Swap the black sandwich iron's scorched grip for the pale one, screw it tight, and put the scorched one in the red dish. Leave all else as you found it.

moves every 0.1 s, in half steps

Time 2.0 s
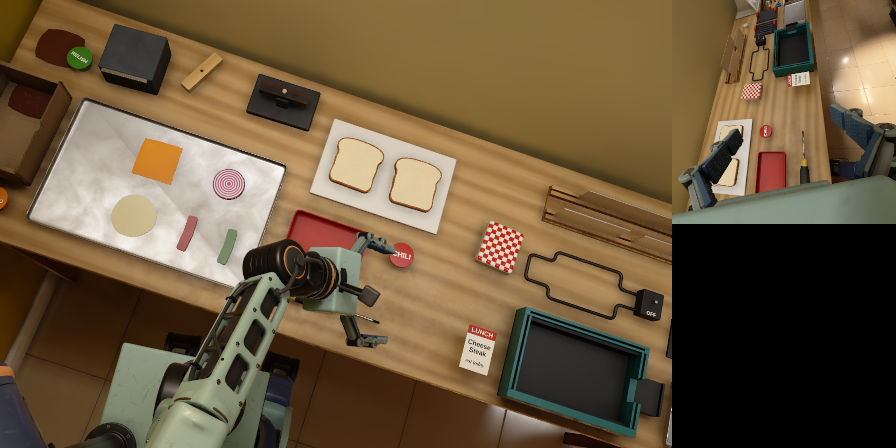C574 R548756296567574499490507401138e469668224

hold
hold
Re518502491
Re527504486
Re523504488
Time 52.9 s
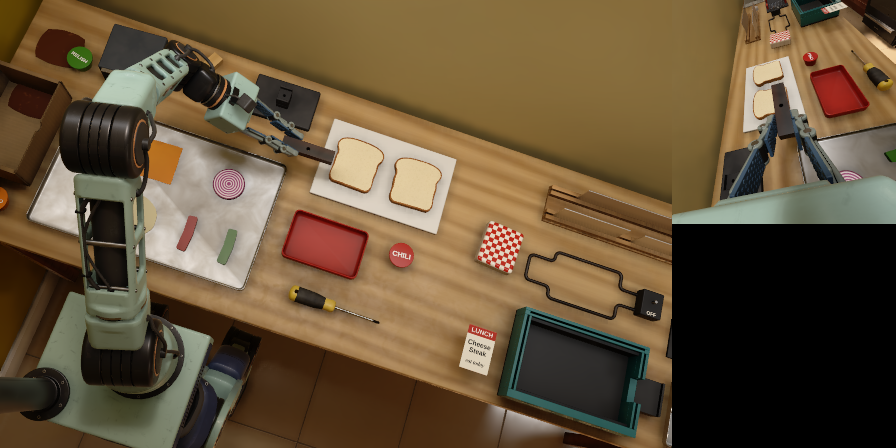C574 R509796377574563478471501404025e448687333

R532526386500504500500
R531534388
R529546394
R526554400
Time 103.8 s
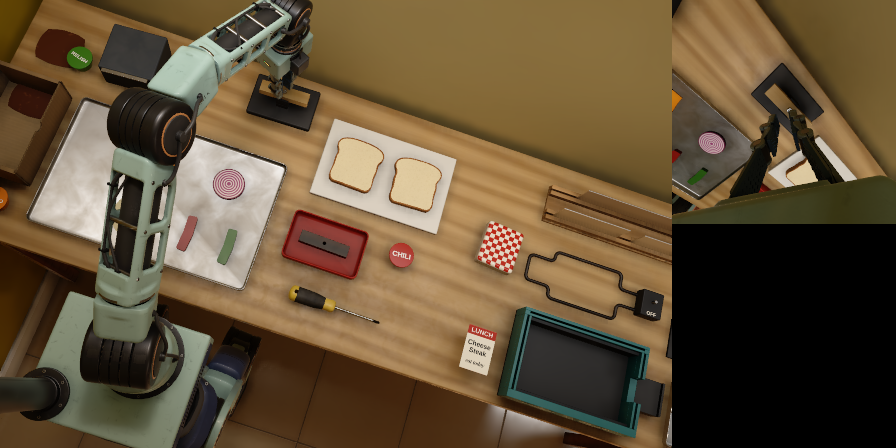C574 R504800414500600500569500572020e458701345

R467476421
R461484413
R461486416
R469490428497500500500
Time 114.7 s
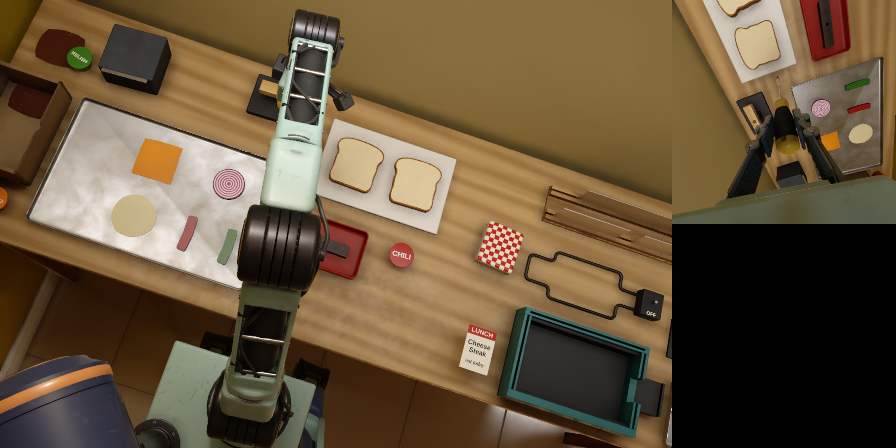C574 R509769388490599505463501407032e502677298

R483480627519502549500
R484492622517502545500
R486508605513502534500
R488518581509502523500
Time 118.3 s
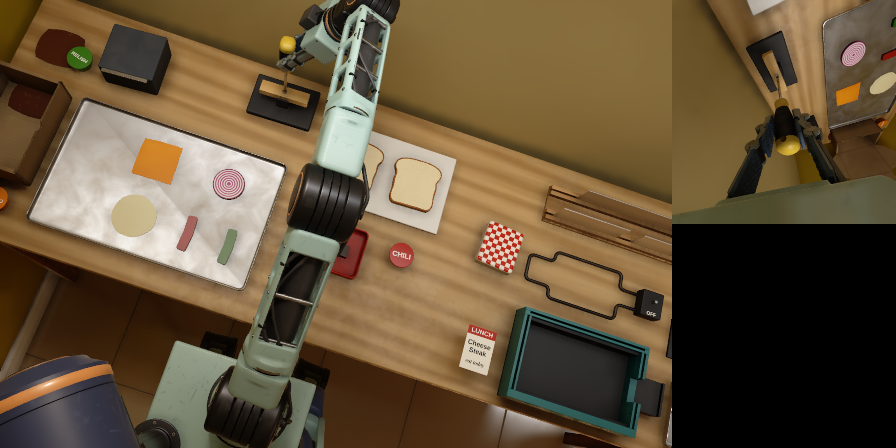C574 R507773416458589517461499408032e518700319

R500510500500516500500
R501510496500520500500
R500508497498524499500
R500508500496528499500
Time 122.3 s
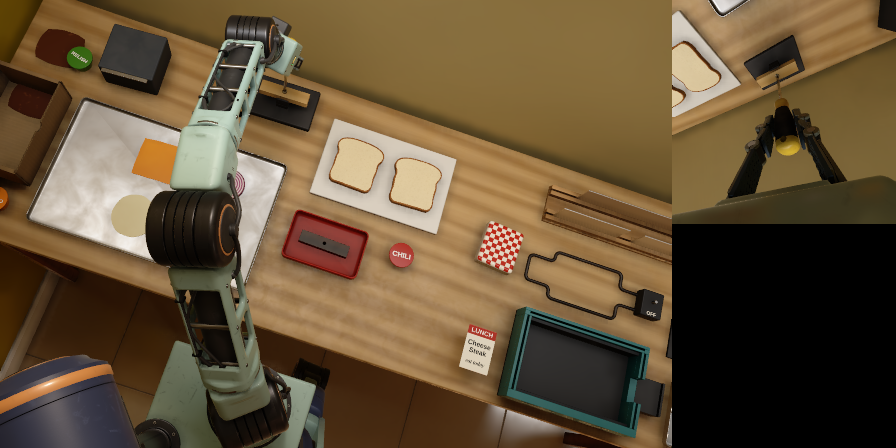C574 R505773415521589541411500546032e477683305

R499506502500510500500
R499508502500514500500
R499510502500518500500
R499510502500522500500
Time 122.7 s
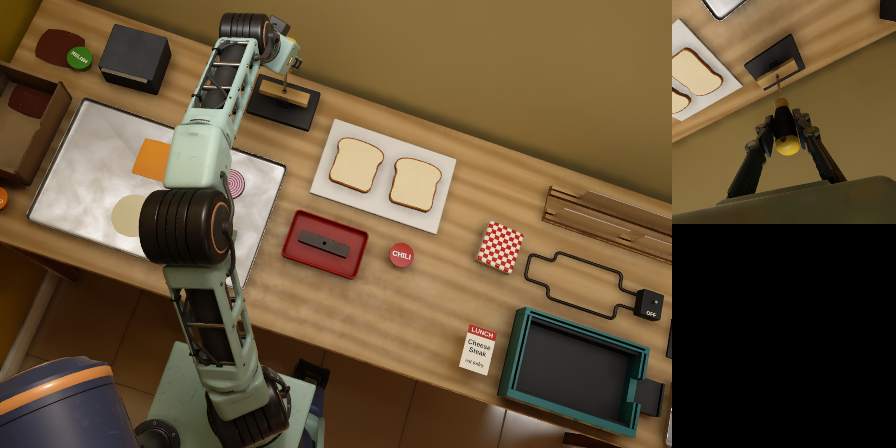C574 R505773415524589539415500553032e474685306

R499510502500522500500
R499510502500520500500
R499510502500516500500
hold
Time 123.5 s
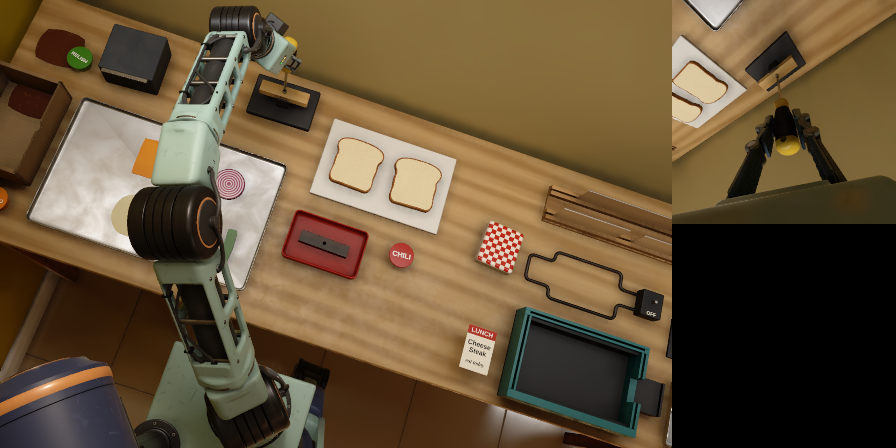C574 R505773416529589536423499563032e471687308

hold
hold
R499508502500504500500
R500504500
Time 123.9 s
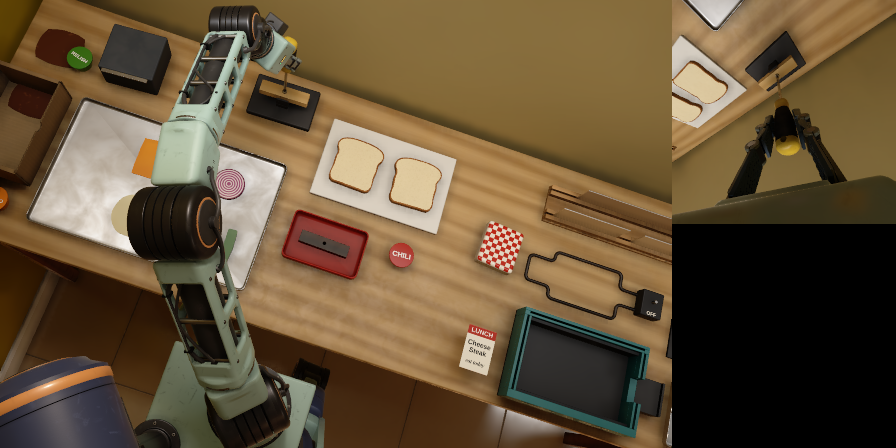C574 R505773416529589536423500564032e471687308

R501492496
R501476490498502499500
R504462467491494492500
R505460434483482483500
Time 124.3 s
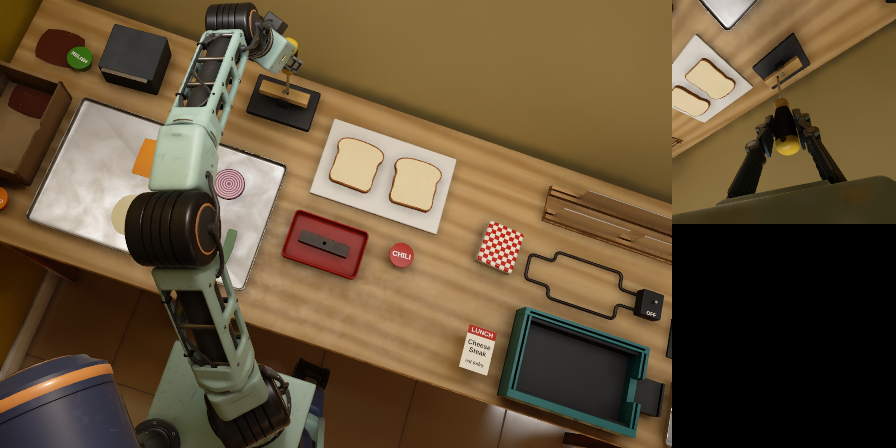C574 R505768411531589533421505561032e471685305

R510484410472470474500
R514506389462460468500
R516524381453454466500
R518534382449454468500
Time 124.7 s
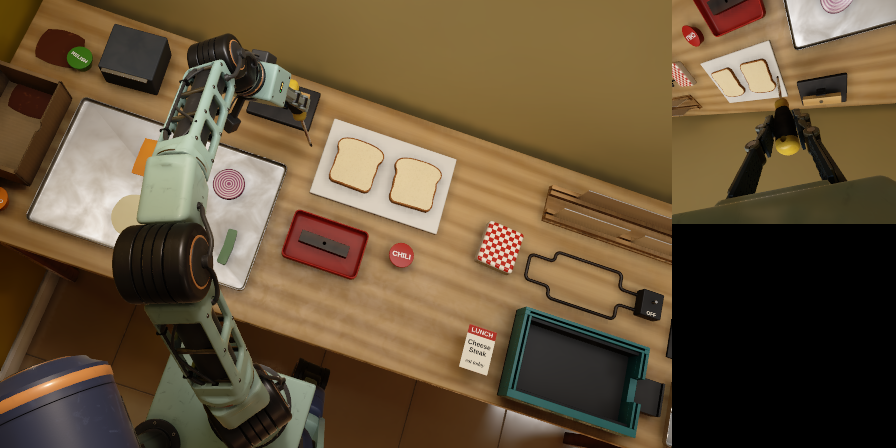C574 R509770387544588519412538528032e470677293

R516540383447454469500
R513546384445454470500
R513548384442454473500
R515552385440456476500
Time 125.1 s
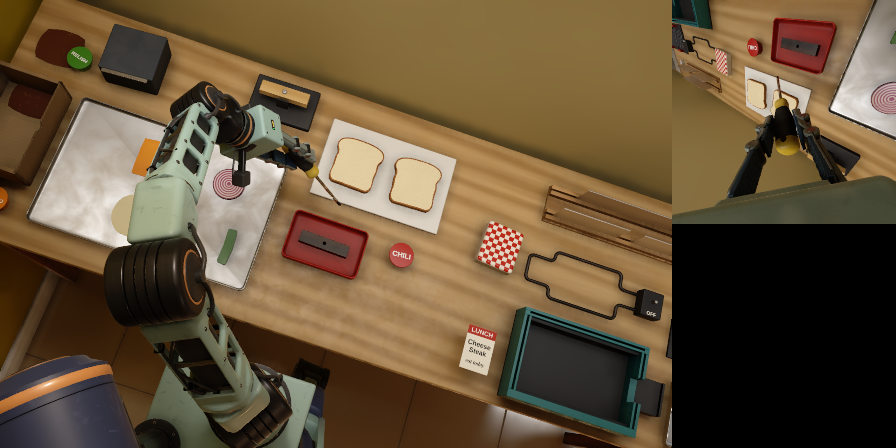C574 R512780362559581503422558478032e468675287

R515556388437458479500
R516558391437462482500e471516513
R514562389438464484500
R512562395441468487500
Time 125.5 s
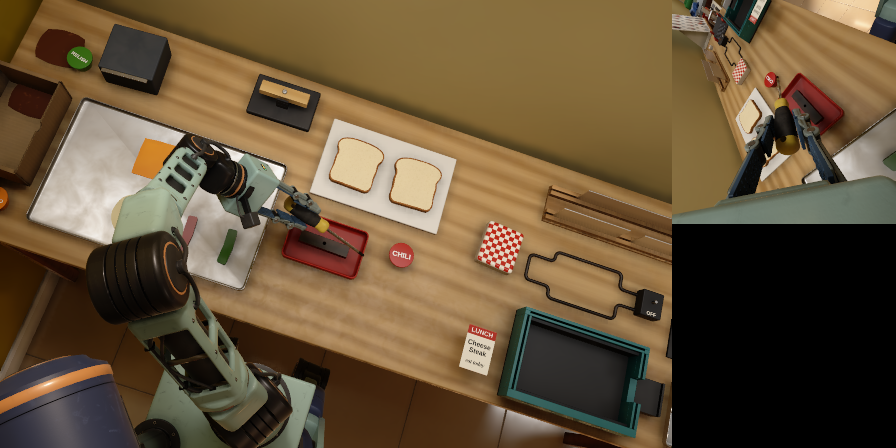C574 R516793337571569488443547432032e463677289

R513564397441470490500
R512566398441472493500
R512574401445476494500
R510580407450480495500
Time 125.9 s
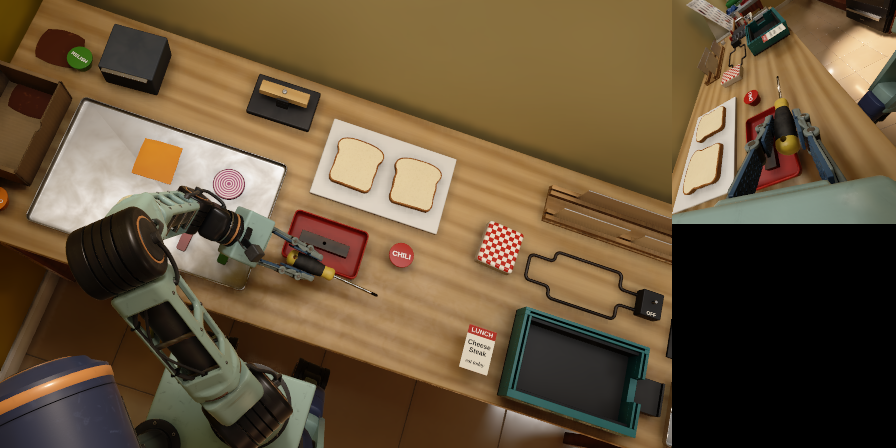C574 R519809316580556477462516409032e455687298

R510576422460486498500
R507568441474492500500
R504550461486496501500
R501528480
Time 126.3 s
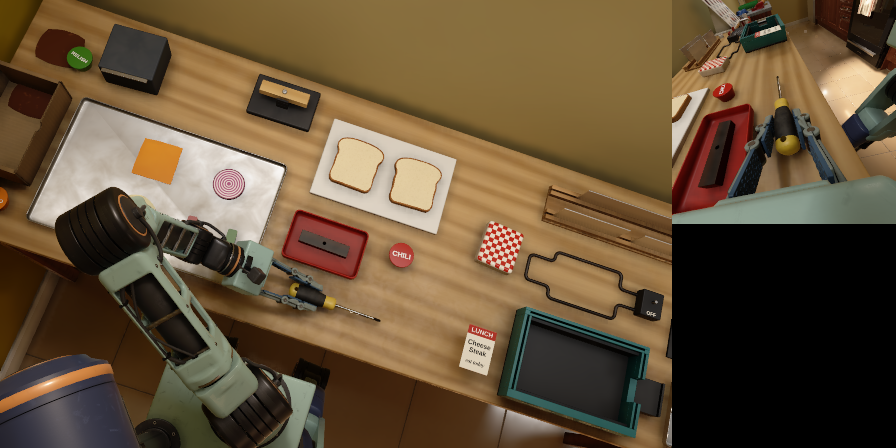C574 R521821304582550473469500405032e446702308

R499510494
hold
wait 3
R500500500
R500502500
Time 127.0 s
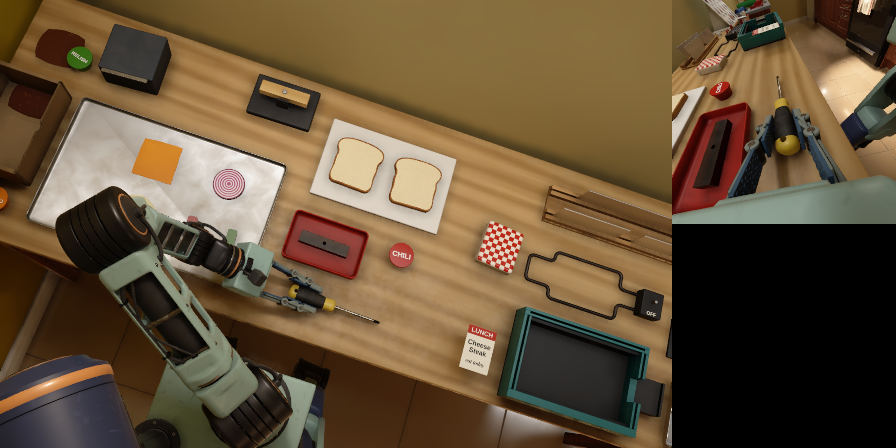C574 R521822304582550473468500405032e446702308

R500506500
R500508500
R500510500
R500510500
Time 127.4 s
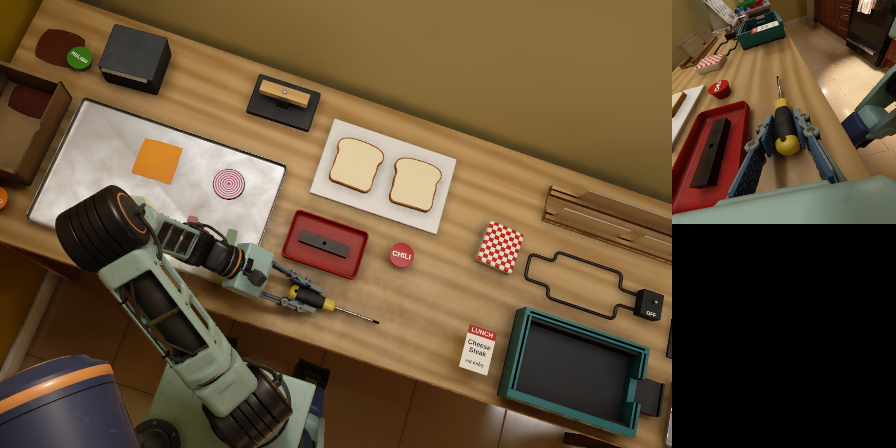C574 R521824304582550473468500405032e445704309

R500510500
R500498500
hold
hold
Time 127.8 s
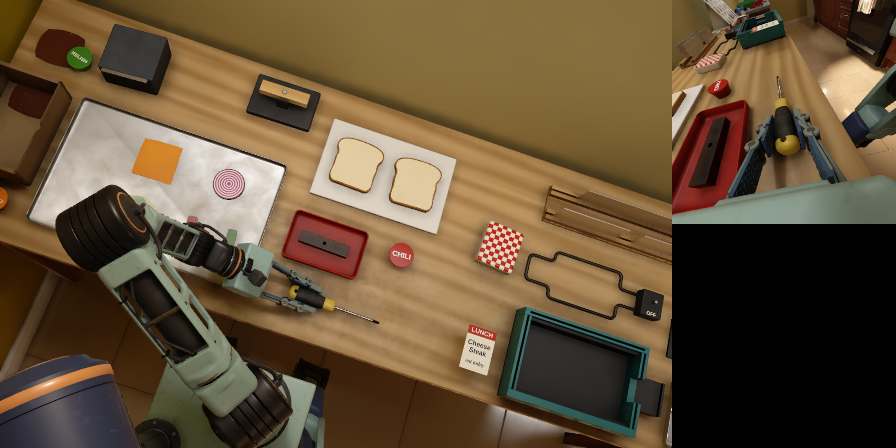C574 R521824304582551473468500405032e445704310

hold
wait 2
R500502500498500499513
hold
R499500502
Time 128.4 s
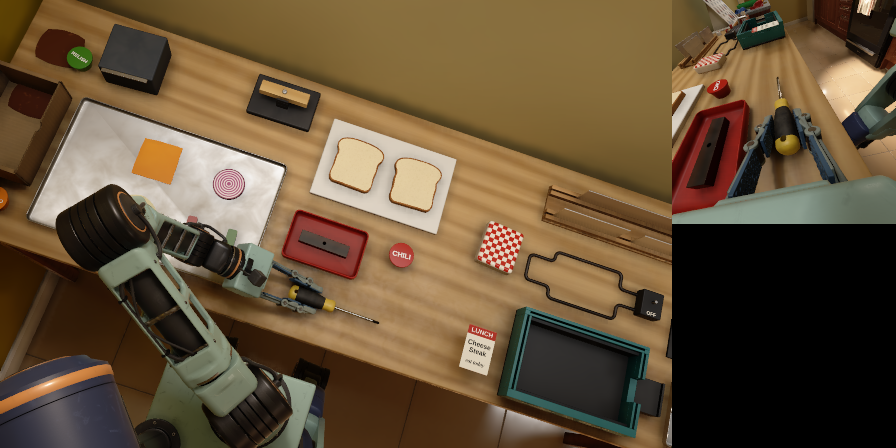C574 R521824304582550472468499405039e445705310

hold
hold
hold
R500498500
R500492500
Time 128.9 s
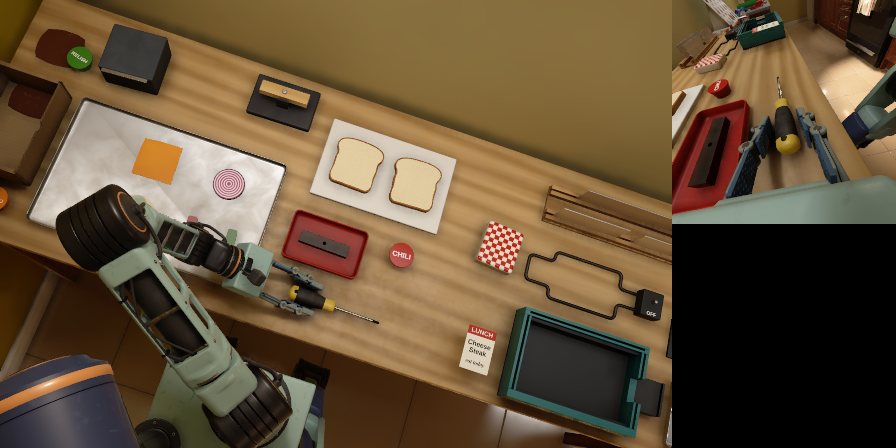C574 R521824304582550472468499405045e445705310

R500478500
R498464499502500501527
R494450498
R488440498502500504500
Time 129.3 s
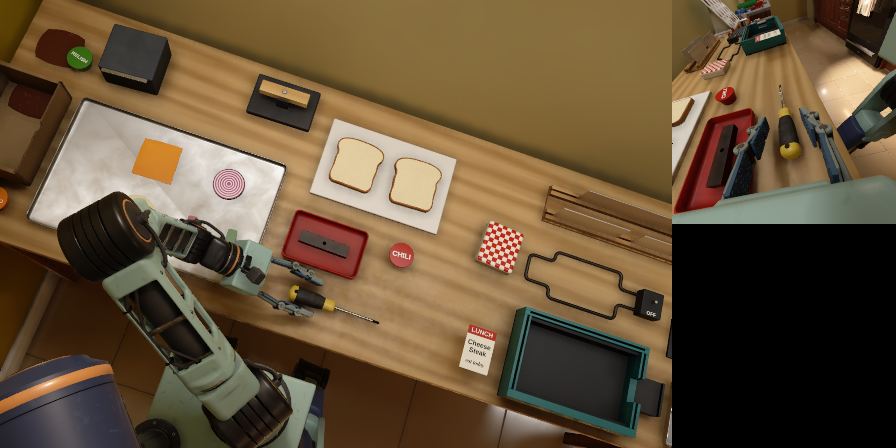C574 R520815304581551473468500405063e449696305

R483434496502500507500
R478428495502500507500
R477434494502500504500
R478442495502500504500
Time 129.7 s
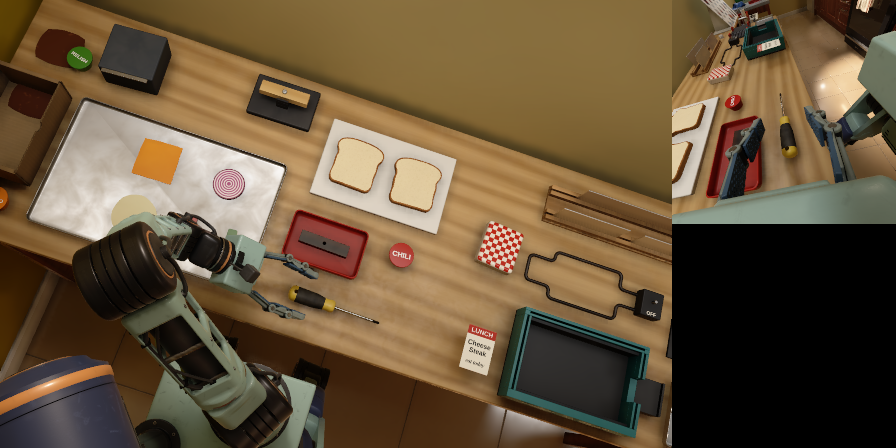C574 R515801303579556474469500405072e459681291

R487462497500502503500
R496484499
R497496503500500500500
hold
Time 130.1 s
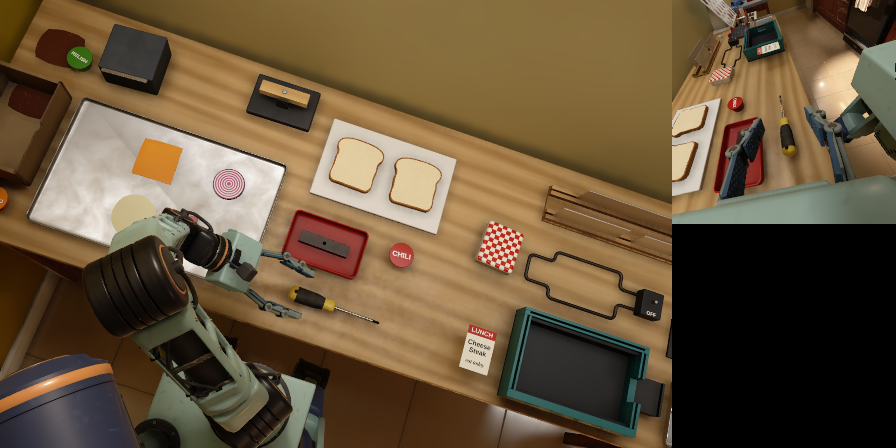C574 R514797303578558474468500405072e463676286

hold
R500500500
hold
hold
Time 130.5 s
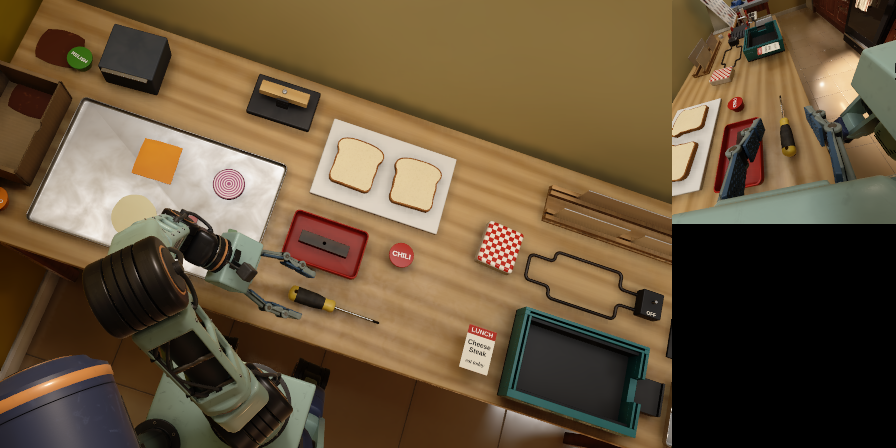C574 R514797303578558474468500405072e463676286

hold
hold
hold
hold
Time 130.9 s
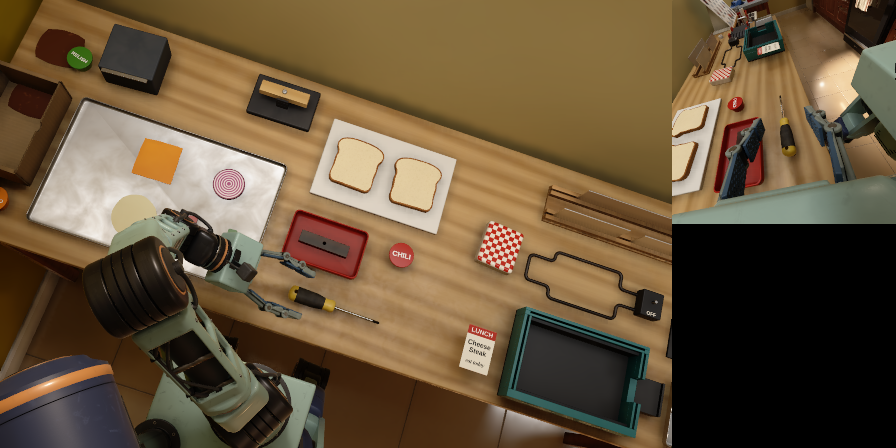C574 R514797303578558474468500405072e463676286

done
